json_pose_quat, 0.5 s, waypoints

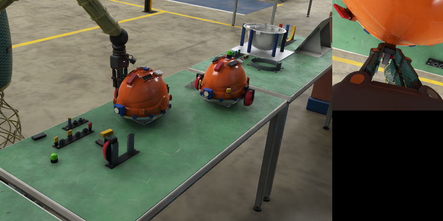R 740 -42 130, 3 -1 -100, -58 -81 -1, 28. Base. Camera 950 -1878 875, 1 90 -43, 100 1 5
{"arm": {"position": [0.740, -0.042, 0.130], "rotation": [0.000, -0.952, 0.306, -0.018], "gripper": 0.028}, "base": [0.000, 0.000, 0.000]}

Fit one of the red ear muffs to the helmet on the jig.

{"arm": {"position": [0.740, -0.044, 0.120], "rotation": [0.012, -0.953, 0.303, -0.006], "gripper": 0.000}}
